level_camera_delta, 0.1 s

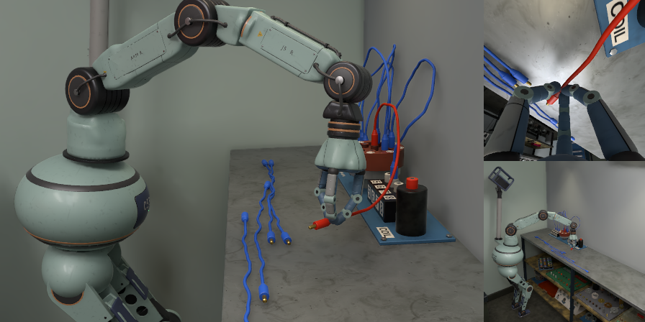R 157 371 972, -13 98 -17, 54 -7 -84, 1, tips 0 -15 146, 2 1 146, -7 4 143. Base. Camera 432, -1 25 97, 100 5 0

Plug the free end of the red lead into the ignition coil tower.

R511472505489511488503t500515492i480489484m515492490
